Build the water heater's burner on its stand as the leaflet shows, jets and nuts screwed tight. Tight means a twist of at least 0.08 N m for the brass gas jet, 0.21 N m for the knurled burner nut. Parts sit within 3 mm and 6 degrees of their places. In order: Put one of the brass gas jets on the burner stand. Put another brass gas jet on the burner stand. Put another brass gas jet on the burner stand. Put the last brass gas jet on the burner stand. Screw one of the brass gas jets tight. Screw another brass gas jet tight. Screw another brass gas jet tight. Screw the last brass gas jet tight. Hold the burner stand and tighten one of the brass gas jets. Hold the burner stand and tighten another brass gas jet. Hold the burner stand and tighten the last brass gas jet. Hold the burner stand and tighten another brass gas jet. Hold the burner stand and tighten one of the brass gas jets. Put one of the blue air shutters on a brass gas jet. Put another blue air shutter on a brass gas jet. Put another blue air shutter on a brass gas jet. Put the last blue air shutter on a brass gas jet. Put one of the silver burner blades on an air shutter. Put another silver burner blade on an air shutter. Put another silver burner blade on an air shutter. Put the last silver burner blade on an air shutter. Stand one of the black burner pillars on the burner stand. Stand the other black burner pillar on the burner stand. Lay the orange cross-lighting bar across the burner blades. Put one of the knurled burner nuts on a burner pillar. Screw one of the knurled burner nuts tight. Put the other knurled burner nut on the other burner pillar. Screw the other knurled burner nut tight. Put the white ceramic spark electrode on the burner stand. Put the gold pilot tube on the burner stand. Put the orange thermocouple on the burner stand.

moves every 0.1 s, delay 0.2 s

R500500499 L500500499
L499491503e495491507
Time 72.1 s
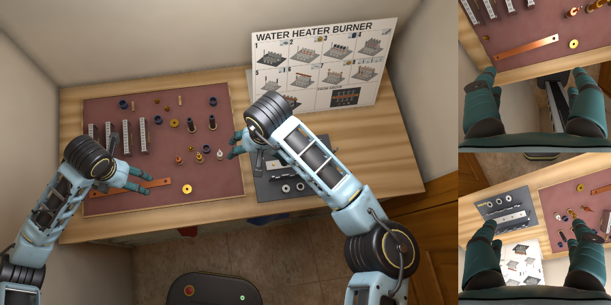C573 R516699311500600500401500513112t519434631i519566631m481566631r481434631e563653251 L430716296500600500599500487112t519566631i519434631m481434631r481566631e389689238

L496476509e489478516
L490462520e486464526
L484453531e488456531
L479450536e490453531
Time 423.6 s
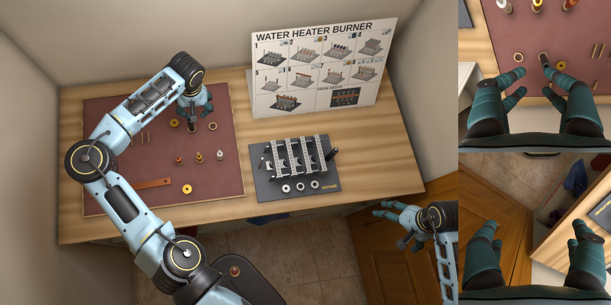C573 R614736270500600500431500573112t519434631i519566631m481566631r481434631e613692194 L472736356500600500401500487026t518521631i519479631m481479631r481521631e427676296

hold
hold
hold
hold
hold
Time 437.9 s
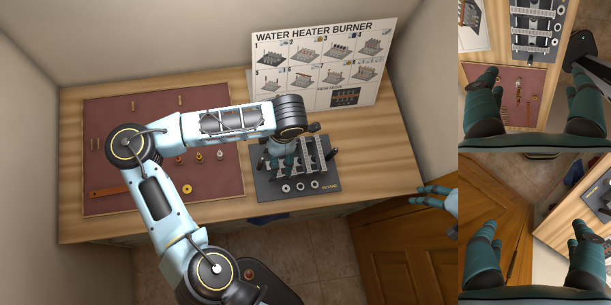C573 R628710276500600500426500567112t519434631i519566631m481566631r481434631e632666200 L528708316500600502522501402112t518566632i519435631m481435631r481565631e454659298

L490505498t500488500i500512500m500511500r500488500
L479509498m500511500r500488500
L466515497t500490499i500510499m500510499r500489499
L456519497t500490499i500510499m500510499r500489499
L450522496500501500500t500489496i500511496m500511497r500489494
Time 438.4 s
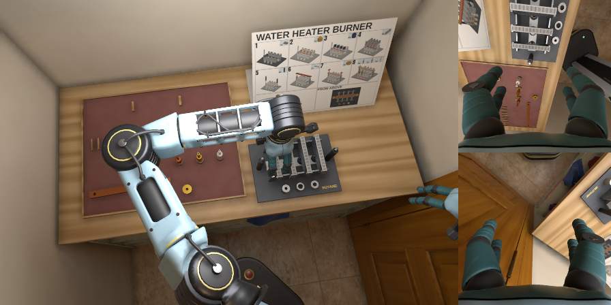C573 R628710276500600500426500567112t519434631i519566631m481566631r481434631e632666200 L524710315500600502522502402092t518554632i519446632m481445632r481554631e449657295

L448523496t500488488i500512489m500512490r500487488
L447523495t500483483i500518483m500516485r500483483
L447523495t500486485i500515484m500515484r500486485
L447523495t500490489i500511488m500512487r500490489
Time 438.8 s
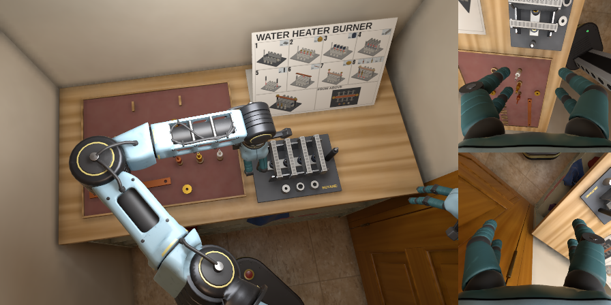C573 R628710276500600500426500567112t519434631i519566631m481566631r481434631e632666200 L511716315500600502521502402067t518541627i519457627m481457628r481541626e440650287

L447523495499500500500t500493494i500508492m500508491r500492493
L447523495t500498497i500502497m500503496r500498497
L447523494t500498499i500503498m500502498r500497498e488482472
L447523494500501501500m500502499
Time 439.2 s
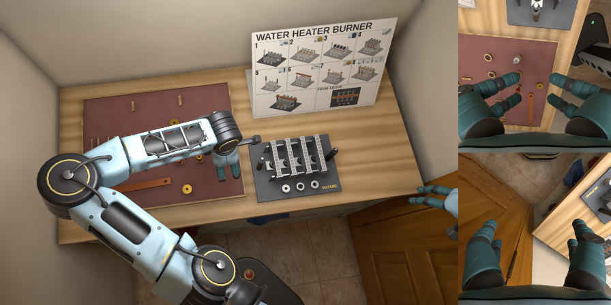C573 R628710276500600500426500567112t519434631i519566631m481566631r481434631e632666200 L492724313501600501521501402034t519524610i519475610m481474611r481525610e431639273

L447523493t500495497i500508496m500507496r500493496
L447523493t500498499i500503499m500503499r500497499
L448523493t500501501i500499501m500500501r500501501
L448523493t500502502m500498502
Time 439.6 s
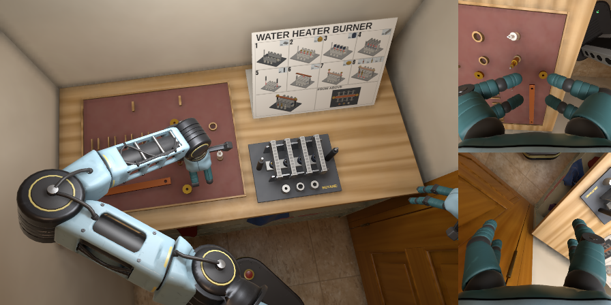C573 R628710276500600500426500567112t519434631i519566631m481566631r481434631e632666200 L474732311500600501520501402026t519521608i519479608m481478608r481521608e429634266

L448523493500501500500i500498501m500499501r500502501
L447524492m500499500
L447524492
L448524492
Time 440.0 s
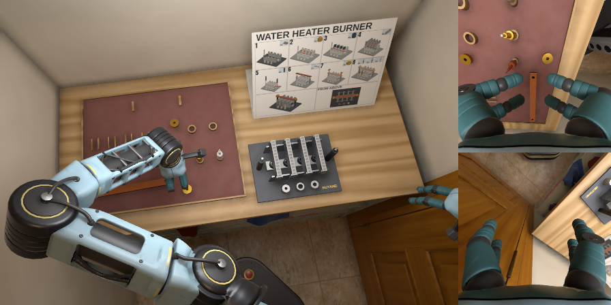C573 R628710276500600500426500567112t519434631i519566631m481566631r481434631e632666200 L460739309500600501520500402029t519523609i519477609m481477610r481523609e428632262

L449525492e496508495
L451525492500501501500
L453525492
L459524492
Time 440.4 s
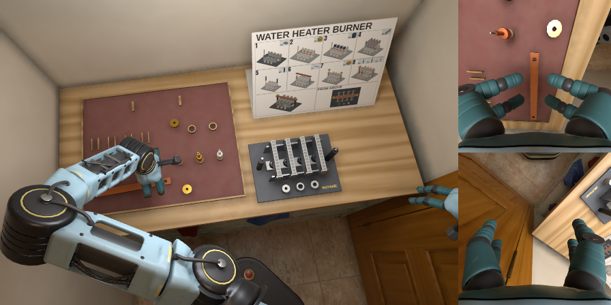C573 R628710276500600500426500567112t519434631i519566631m481566631r481434631e632666200 L443746307501600500519500402030t519523609i519477609m481477609r481523609e427632261

L465522493
L473520495
L481518496
L488512498
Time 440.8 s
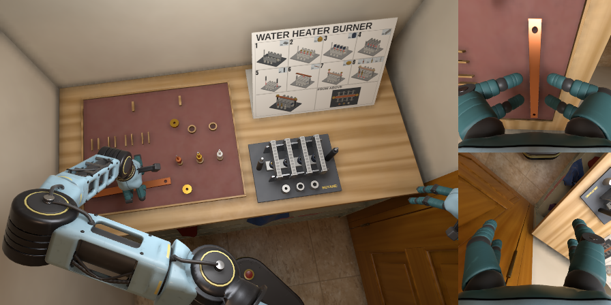C573 R628710276500600500426500567112t519434631i519566631m481566631r481434631e632666200 L428755304500600500518500402030t519523609i519477609m481477609r481523609e426638261

hold
hold
L500501499
hold
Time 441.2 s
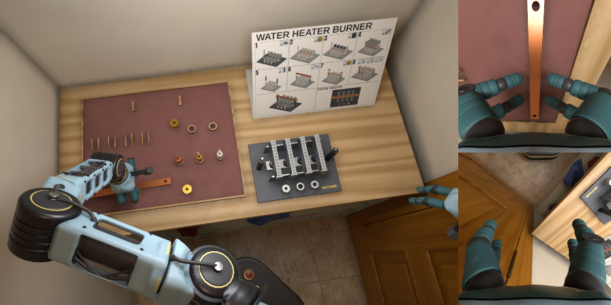C573 R628710276500600500426500567112t519434631i519566631m481566631r481434631e632666200 L424759303500600500518500402030t519523609i519477609m481477609r481523609e426640262

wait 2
L493511497
L488521496
L488528496
L492528498
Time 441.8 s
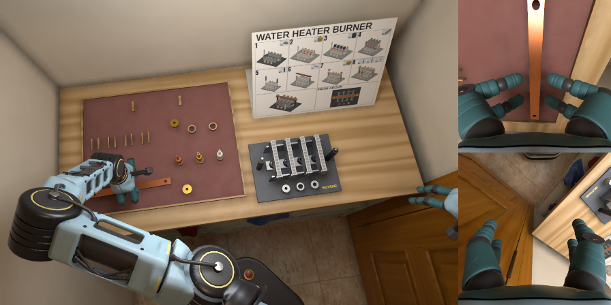C573 R628710276500600500426500567112t519434631i519566631m481566631r481434631e632666200 L424759303500600500518500402030t519523609i519477609m481477609r481523609e426640262

L496519499
L499510499
hold
Lt500495500i500505500m500505500r500495500
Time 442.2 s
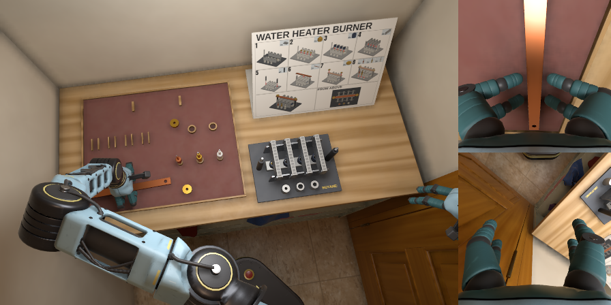C573 R628710276500600500426500567112t519434631i519566631m481566631r481434631e632666200 L420768303500600500518500402030t519523609i519477609m481477609r481523609e426646266

L500501499
Lt500495500i500505500m500505500r500495500
Lt500495500i500505500m500505500r500495500
Lt500495500i500505500m500505500r500495500
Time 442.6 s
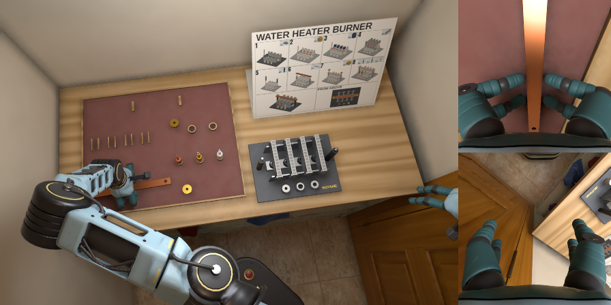C573 R628710276500600500426500567112t519434631i519566631m481566631r481434631e632666200 L420769302500600500518500402021t519519609i519481609m481481609r481519609e427647266

Lt500495500i500505500m500505500r500495500
Lt500499500i500501500m500501500r500499500
Lt500498498i500503498m500503498r500497498
Lt500496498i500505497m500506497r500495497
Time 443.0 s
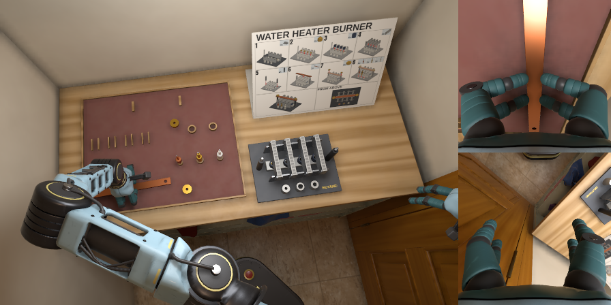C573 R628710276500600500426500567112t519434631i519566631m481566631r481434631e632666200 L420769303500600500518500402013t519514610i519485609m481485609r481515609e427647266

Lt500496498i500506497m500506497
Lm500506497r500494497
Lt500495497i500507496m500507496r500494496
Lr500493496
Lt500494496i500508495m500508495r500492495
hold
L500499499i500509494m500509494r500491494
L500494499
L500488499
L500484499
L500485498
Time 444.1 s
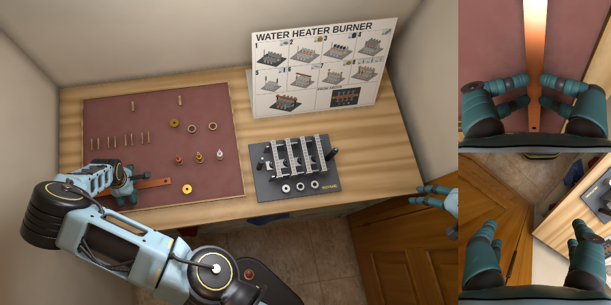C573 R627710276500600500426500567112t519434631i519566631m481566631r481434631e632666200 L420768303500600500518500402011t519513609i519486609m481486609r481514609e427646266

L500490499
hold
hold
hold
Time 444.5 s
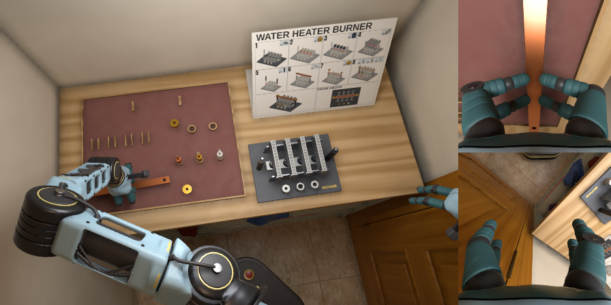C573 R628710276500600500426500567112t519434631i519566631m481566631r481434631e632666200 L420764303500600500518500402011t519513609i519486609m481486609r481514609e426643264

hold
L506479499
L514459500
L530444503
L548442505e504465481
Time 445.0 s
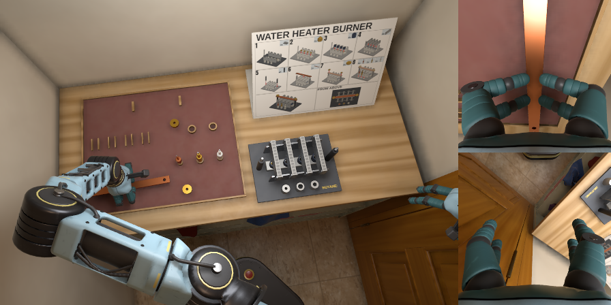C573 R628710276500600500426500567112t519434631i519566631m481566631r481434631e632666200 L421763303500600500518500402011t519513609i519486609m481486609r481513609e426642263

L566451508499501500500e506473492
L577462510
L583474511
L587482511500501499500
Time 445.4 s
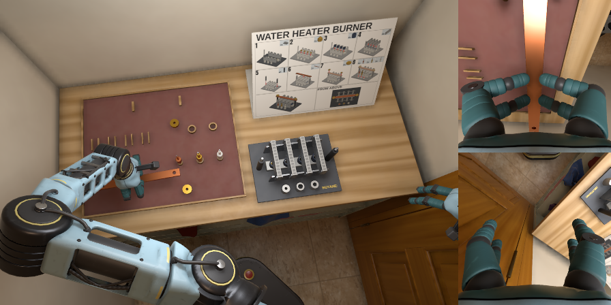C573 R628710276500600500426500567112t519434631i519566631m481566631r481434631e632666200 L436743305499600500518500402011t519513609i519486609m481486609r481513609e427629257

L588487511
L589490510
L589492510500501499500
L589492510
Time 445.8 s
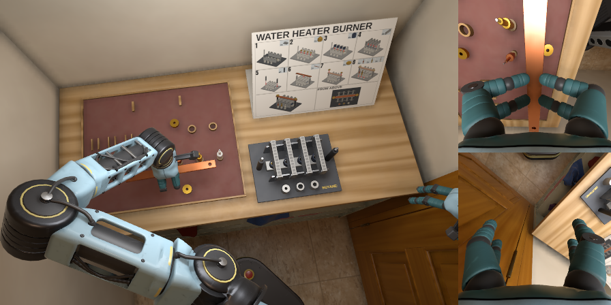C573 R628710276500600500426500567112t519434631i519566631m481566631r481434631e632666200 L464737310500600500517500402011t519513609i519486609m481486609r481513609e430632266

L589492511
L589491511501501499500
L589492511
L589492510
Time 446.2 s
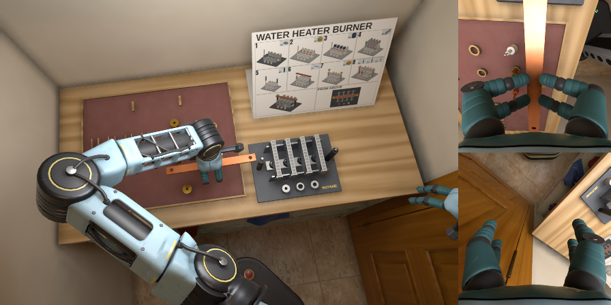C573 R628710276500600500426500567112t519434631i519566631m481566631r481434631e632666200 L493735314500600499516499401011t519513609i519486609m481486609r481513609e436646282

L589493510501501500500
L588495510e568547538
L584500510
L578505509501501499500
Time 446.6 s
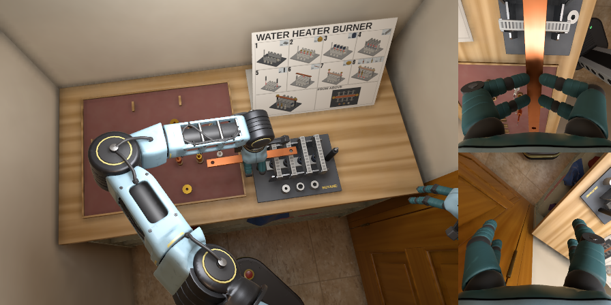C573 R628710276500600500426500567112t519434631i519566631m481566631r481434631e632666200 L521732318500600499516499401011t519513609i519486609m481486609r481513609e453664297

L562512507
L545517504501501499500
L525515502
L511509500501501499500
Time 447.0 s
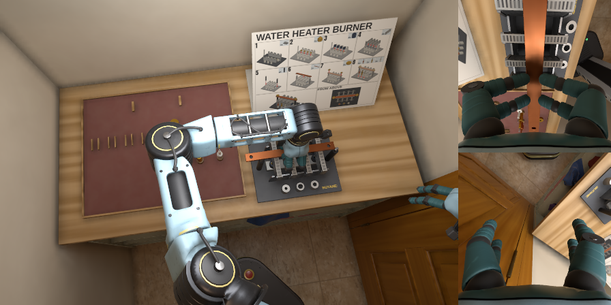C573 R628710276500600500426500567112t519434631i519566631m481566631r481434631e632666200 L544734322500600499515499401011t519513609i519486609m481486609r481513609e470671303

hold
hold
hold
hold
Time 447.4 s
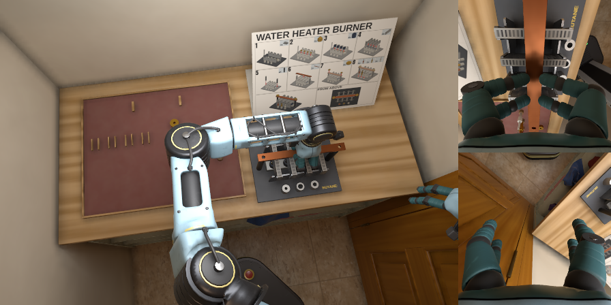C573 R628710276500600500426500567112t519434631i519566631m481566631r481434631e632666200 L550738322500600499514499401011t519513609i519486609m481486609r481513609e477675303

hold
Li500510493
L498500500
hold
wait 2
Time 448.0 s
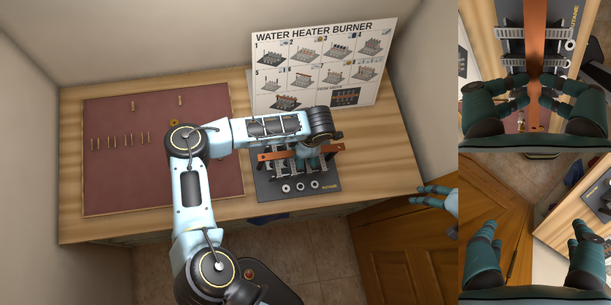C573 R628710276500600500426500567112t519434631i519566631m481566631r481434631e632666200 L550738323500600500514500401011t519513609i519486609m481486609r481513609e476674303

hold
L500503499502500500500
L501507499503500500500
L500510498
L500510498
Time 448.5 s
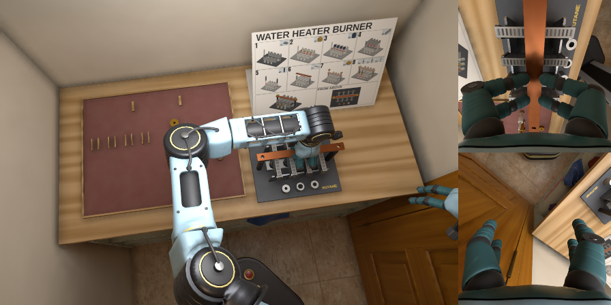C573 R628710276500600500426500567112t519434631i519566631m481566631r481434631e632666200 L550738323500600500514500401011t519513609i519486609m481486609r481513609e476674303

L499507499501500500500
hold
hold
hold
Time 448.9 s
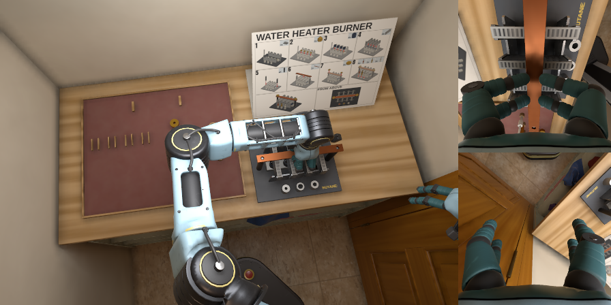C573 R628710276500600500426500567112t519434631i519566631m481566631r481434631e632666200 L550742323500600502514502401011t519513609i519486609m481486609r481513609e477676303

L500506498
L500512498501500500500
L500512498
hold
hold
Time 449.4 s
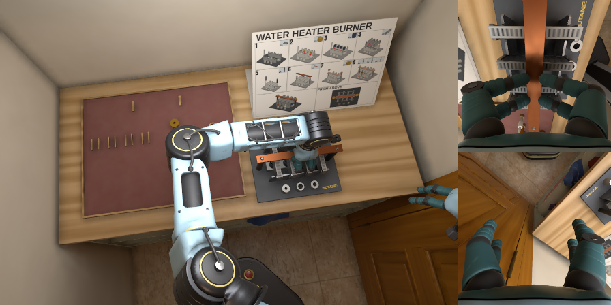C573 R628710276500600500426500567112t519434631i519566631m481566631r481434631e632666200 L550744323500600503514503401011t519513609i519486609m481486609r481513609e477677303

hold
L499501499t500496497i500508494m500507495r500494496
Lt500499499i500503498m500502499r500498499
Lt500501500i500499500m500499500r500501500
Lt500503500i500496500m500496500r500503500
Lt500506500i500494500m500494500r500506500
Lt500509500i500492500m500492500r500509500
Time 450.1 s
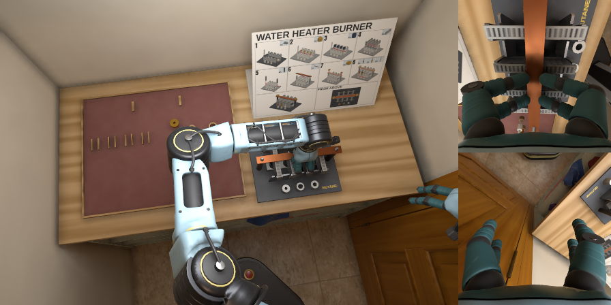C573 R628710276500600500426500567112t519434631i519566631m481566631r481434631e632666200 L550745323500600503514503401011t519514609i519486609m481486609r481513609e477677302

L500500499
hold
hold
hold
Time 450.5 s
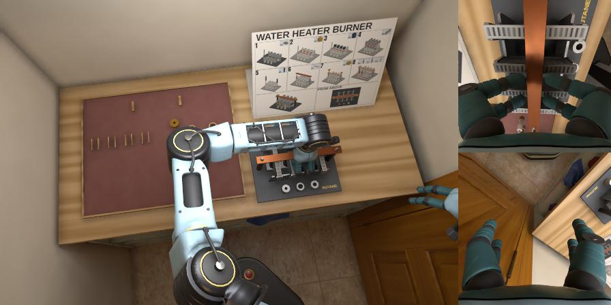C573 R628710276500600500426500567112t519434631i519566631m481566631r481434631e632666200 L550745323500600503514503401027t519522609i519479609m481478609r481521609e477677302

L500498499
L499489499
L499478499
L499472499
L500473499
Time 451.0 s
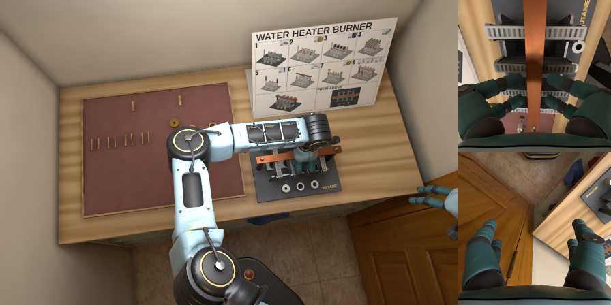C573 R628710276500600500426500567112t519434631i519566631m481566631r481434631e632666200 L550743323500600503514503401030t519523609i519477609m481477609r481523609e477676303

L500482499
hold
hold
hold
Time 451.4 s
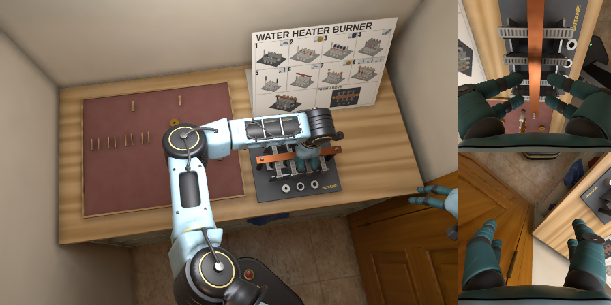C573 R628710276500600500426500567112t519434631i519566631m481566631r481434631e632666200 L550736323500600503514503401030t519523609i519477609m481477609r481523609e476674303

hold
Lt500501503i500498502m500498502r500502503
Lt500510513i500489512m500489512r500511513
Lt500524520i500473521m500474521r500526521
Lt500536518i500466519m500466519r500534519
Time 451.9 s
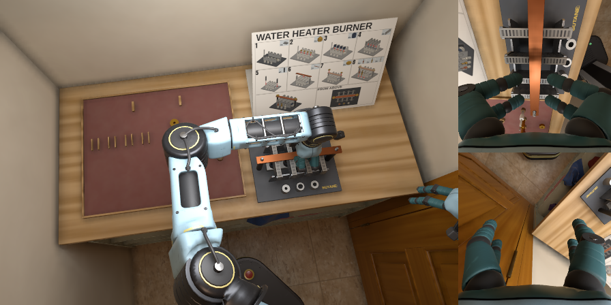C573 R628710276500600500426500567112t519434631i519566631m481566631r481434631e632666200 L550735323500600503514503401032t519524611i519476611m481476611r481524611e476674303

Lt500530509i500469510m500469510r500531510
Lm500482503r500518503
Lt500506500i500490500m500490500r500510500
Lt500502500
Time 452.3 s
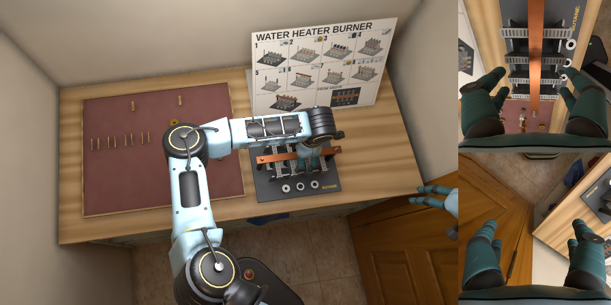C573 R628710276500600500426500567112t519434631i519566631m481566631r481434631e632666200 L550735323500600503514503401106t519562632i519440632m481440632r481560632e476674303

hold
L497497499500501500500t500489500i500512500m500511500r500488500
L493492498500502500500m500512500
L486489496500505500500t500491499i500510499m500510499r500490499
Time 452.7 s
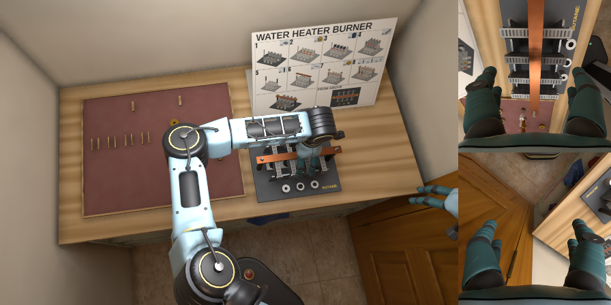C573 R628710276500600500426500567112t519434631i519566631m481566631r481434631e632666200 L550735323500600503514503401112t519566632i519434631m481434631r481566631e476674303

L477490493500507500500t500491499i500509499m500509499r500491499
L468493491500510500500t500490499i500510499m500511499r500490499
L462497490500512500500t500489500i500511500m500512500r500489500
L460500490499513500500t500488500i500512500m500512500r500488500
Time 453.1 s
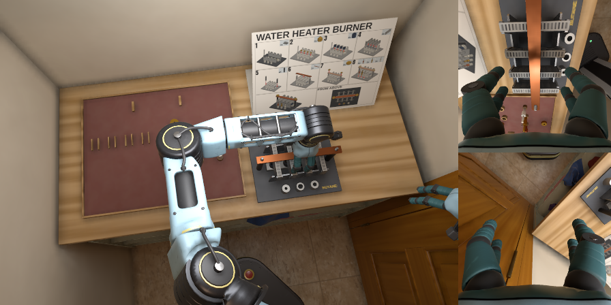C573 R628710276500600500426500567112t519434631i519566631m481566631r481434631e632666200 L547732322500600503510503401089t519552631i519447631m481447631r481553631e472672303

L459503489499513501500t500488500i500512500m500512500r500488500
L459504489499513501500t500488500i500512500m500512500r500488500
L458505489499513501500t500488500i500512500m500512500r500488500
L458506489499513501500t500488500i500512500m500512500r500488500
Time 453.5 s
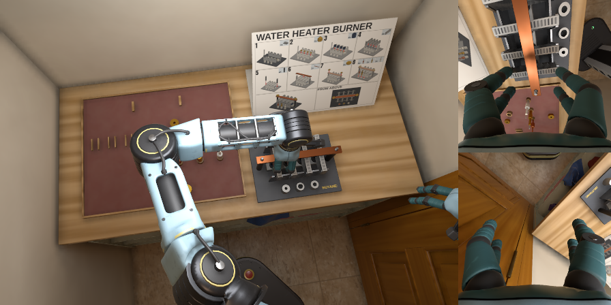C573 R628710276500600500426500567112t519434631i519566631m481566631r481434631e632666200 L533732318501600503494503400057t519536631i519462631m481463631r481538631e457666298

L459506489499513501500t500488500i500512500m500512500r500488500
L459507489499513501500t500494500i500512500m500512500r500488500
L459507490499514500500t500494500i500505500m500505500r500494500
L459508490499514500500i500505500m500505500r500494500
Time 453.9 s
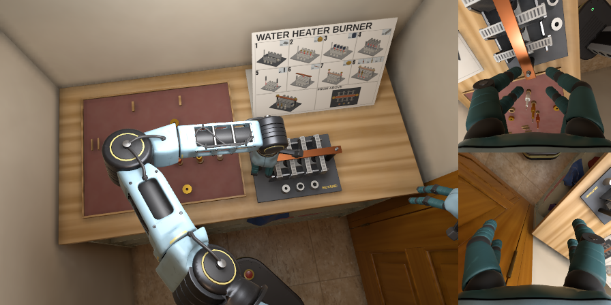C573 R628710276500600500426500567112t519434631i519566631m481566631r481434631e632666200 L521733315501600503481503402032t519522631i519474631m481475631r481525631e449661294

L459508490499513500500t500495498i500506498m500506498r500494498
L459508489499513501500t500489496i500517494m500517494r500484494
L459508489499513501500t500497499i500504499m500504499r500496499e480477477
L459508489500513501500t500495499i500508497m500508497r500491497
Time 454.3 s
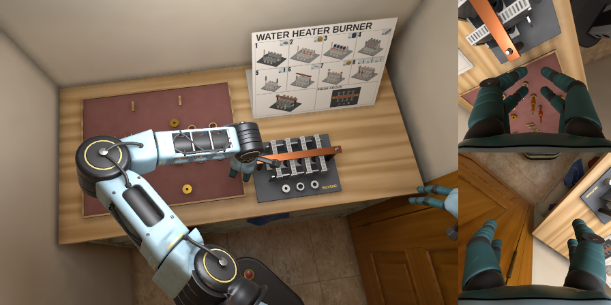C573 R628710276500600500426500567112t519434631i519566631m481566631r481434631e632666200 L508736312501600502466502406017t519516631i519482631m481483631r481517631e440652287

L460509489500513500500t500506502i500493503m500493503r500507503
L460510489500513500500
L460511489499513500500t500505502
L460512489499513501500
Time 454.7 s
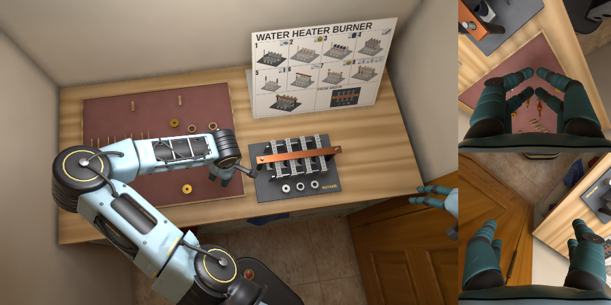C573 R628710276500600500426500567112t519434631i519566631m481566631r481434631e632666200 L493739308501600502451502413008t519513630i519489629m481489629r481511629e434642278

L460513490499513501500
L461515490500512501500
L463516491500512501500
L466518491500511501500
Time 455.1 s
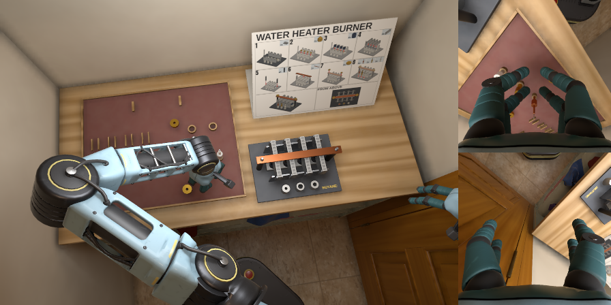C573 R628710276500600500426500567112t519434631i519566631m481566631r481434631e632666200 L480742305501600500439501421015t519516631i519484631m481485631r481516631e432636273

L471518492500510501500
L476519493500508500500
L481519494500506500500
L486519496
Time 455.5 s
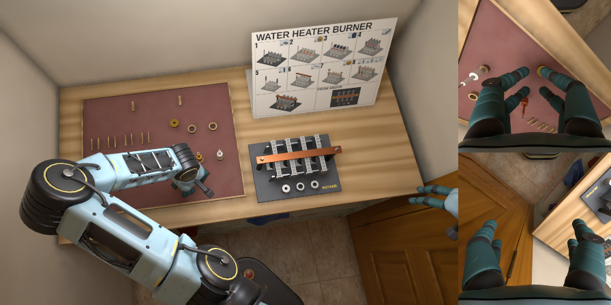C573 R628710276500600500426500567112t519434631i519566631m481566631r481434631e632666200 L471747303500600500430500428016t519516631i519484631m481485631r481516631e432634272

L492518497500502500500
L496514498
L498509498
hold
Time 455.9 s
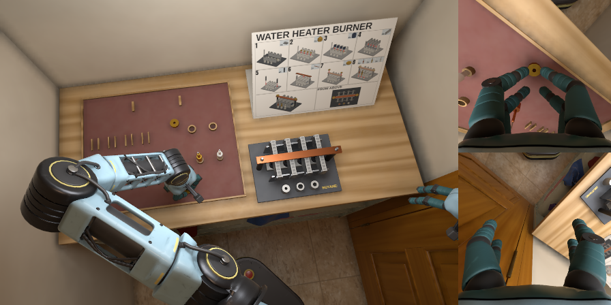C573 R628710276500600500426500567112t519434631i519566631m481566631r481434631e632666200 L465753301501600500427501432016t519516631i519484631m481485631r481516631e432636273

hold
hold
L502510500
L504520500500501501500
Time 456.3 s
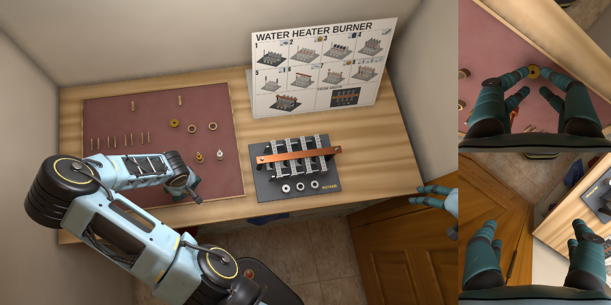C573 R628710276500600500426500567112t519434631i519566631m481566631r481434631e632666200 L465756301500600500426500432016t519516631i519484631m481485631r481516631e432637274

L503526500
L502524500
L501516499
hold
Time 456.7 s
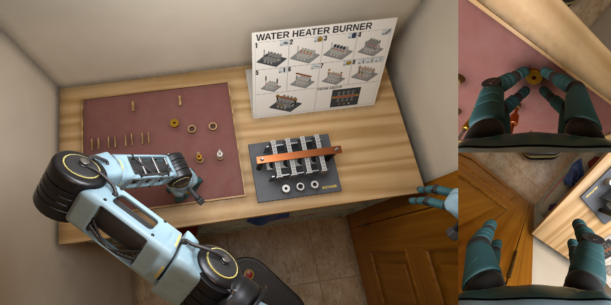C573 R628710276500600500426500567112t519434631i519566631m481566631r481434631e632666200 L466761301500600500426500433016t519516631i519484631m481485631r481516631e433641277

hold
Lt500495500i500505500m500505500r500495500
hold
Lt500495500i500505500m500505500r500495500
